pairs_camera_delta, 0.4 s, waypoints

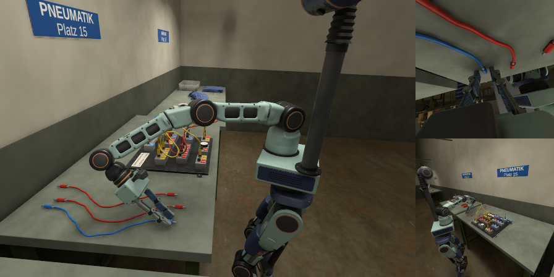R -140 264 769, 67 71 20, 13 -38 92, 28. Base. Camera 1445, 4 -92 -38

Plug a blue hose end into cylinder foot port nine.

position x=+0 y=+0 z=+0 grip=-28 | base forward=+0 left=+0 turn_left=+0.0
